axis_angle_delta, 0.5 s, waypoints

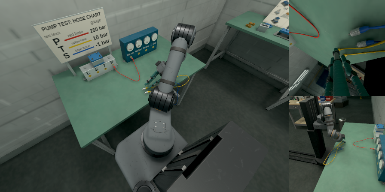R 419 -239 847, 23 64 -73, -24 -69 -68, 31. Base. Camera -4 125 1517, 44 -34 -83, -61 -79 0

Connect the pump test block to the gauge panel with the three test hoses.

position: 0.5 1.5 -2.9; rotation: 0.86 0.39 -0.33 0.1; gripper: 0.0
